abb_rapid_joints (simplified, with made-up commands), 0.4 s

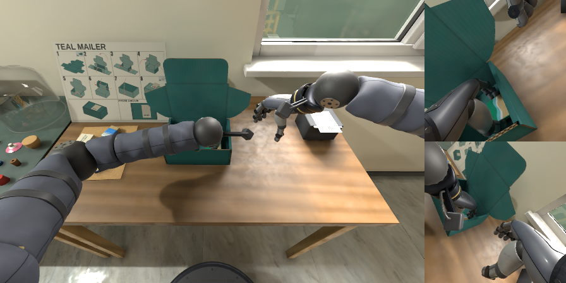R joints 91 58 -88 119 69 -60 37, 518 -166 919, 4 2 -100, 87 49 4, 76, tips 15 1 124, 21 92 126, 4 92 125, -13 92 122, -28 94 108. L joints 66 19 -80 103 30 -88 78, 541 -6 799, 4 0 -100, -100 2 -4, 53, tips 14 -12 124, 24 -80 125, 6 -80 125, -10 -43 56, -22 -42 51. Torso joints 591. Base. Head 0 49. Camera 128 0 1300, 66 0 -75, 0 -100 0
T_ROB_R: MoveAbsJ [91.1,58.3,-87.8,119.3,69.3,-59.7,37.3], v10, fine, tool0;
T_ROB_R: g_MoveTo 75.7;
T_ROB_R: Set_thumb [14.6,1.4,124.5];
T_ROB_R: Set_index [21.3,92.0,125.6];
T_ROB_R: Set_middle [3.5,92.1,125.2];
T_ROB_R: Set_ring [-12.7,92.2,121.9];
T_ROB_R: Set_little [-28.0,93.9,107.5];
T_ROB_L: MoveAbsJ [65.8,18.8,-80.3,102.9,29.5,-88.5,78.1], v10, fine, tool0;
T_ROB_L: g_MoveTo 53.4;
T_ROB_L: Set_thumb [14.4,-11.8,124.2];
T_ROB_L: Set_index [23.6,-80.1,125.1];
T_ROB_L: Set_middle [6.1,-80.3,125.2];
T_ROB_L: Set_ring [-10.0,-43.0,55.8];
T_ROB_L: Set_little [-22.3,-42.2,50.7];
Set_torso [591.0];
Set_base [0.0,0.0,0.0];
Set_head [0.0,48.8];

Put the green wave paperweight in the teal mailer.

T_ROB_R: g_MoveTo 75.3;
T_ROB_R: Set_thumb [14.6,1.5,124.5];
T_ROB_R: Set_index [21.3,92.2,125.6];
T_ROB_R: Set_middle [3.5,92.3,125.2];
T_ROB_R: Set_ring [-12.7,92.4,121.9];
T_ROB_R: Set_little [-28.0,94.2,107.6];
T_ROB_L: MoveAbsJ [65.9,18.8,-80.3,102.8,29.6,-88.4,78.1], v10, fine, tool0;
T_ROB_L: g_MoveTo 63.8;
T_ROB_L: Set_thumb [14.3,-5.2,124.2];
T_ROB_L: Set_index [23.6,-87.0,125.2];
T_ROB_L: Set_middle [6.1,-87.1,125.3];
T_ROB_L: Set_ring [-10.2,-42.4,56.4];
T_ROB_L: Set_little [-22.0,-42.2,50.7];
